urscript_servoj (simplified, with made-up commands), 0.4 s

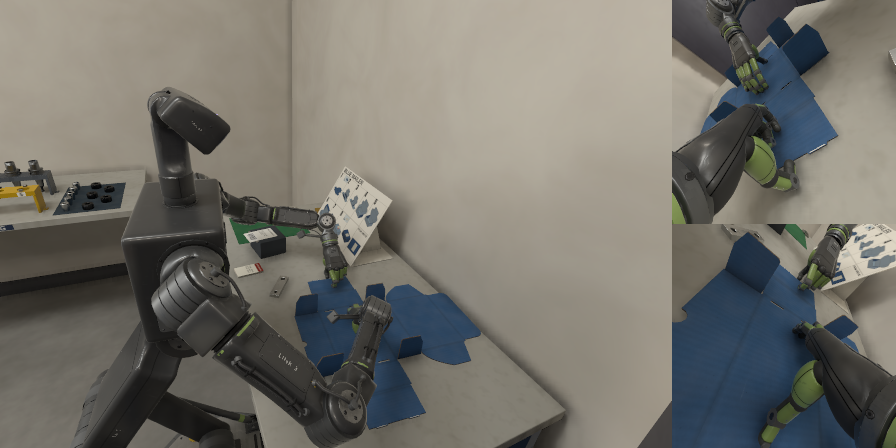R joints 46 30 -65 93 70 -57 -30, 436 -19 797, 1 2 -100, 18 98 2, 96, tips 15 -36 106, 21 130 107, 4 130 108, -13 130 105, -31 124 84. L joints 36 49 -44 81 101 -73 -80, 442 249 800, 0 -11 -99, 0 99 -11, 31, tips 16 -14 107, 16 -78 107, 6 -43 74, -10 -40 66, -22 -39 60. Torso joints 430. Base. Camera 96 -727 1569, 30 84 -45, 95 -31 5
right: servoj([0.7966, 0.5155, -1.1391, 1.6314, 1.2236, -0.9934, -0.5225])
right: rq_move(0)
right: set_thumb([0.015, -0.036, 0.106])
right: set_index([0.021, 0.130, 0.107])
right: set_middle([0.004, 0.130, 0.108])
right: set_ring([-0.013, 0.130, 0.105])
right: set_little([-0.031, 0.124, 0.084])
left: servoj([0.6249, 0.8600, -0.7685, 1.4051, 1.7627, -1.2825, -1.3893])
left: rq_move(173)
left: set_thumb([0.016, -0.014, 0.107])
left: set_index([0.016, -0.078, 0.107])
left: set_middle([0.006, -0.043, 0.074])
left: set_ring([-0.010, -0.040, 0.066])
left: set_little([-0.022, -0.039, 0.060])
set_torso([0.430])
set_base([0.000, 0.000, 0.0000])

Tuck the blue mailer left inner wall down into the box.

right: servoj([0.8003, 0.4966, -1.1648, 1.5975, 1.2032, -1.0221, -0.5101])
right: set_thumb([0.015, -0.035, 0.107])
right: set_middle([0.003, 0.125, 0.113])
right: set_ring([-0.013, 0.131, 0.105])
right: set_little([-0.031, 0.125, 0.083])
left: servoj([0.5954, 0.8595, -0.7045, 1.3685, 1.8899, -1.3141, -1.4655])
left: rq_move(181)
left: set_thumb([0.016, -0.017, 0.107])
left: set_index([0.015, -0.078, 0.108])
left: set_little([-0.021, -0.039, 0.060])
set_base([0.000, 0.000, -0.0004])
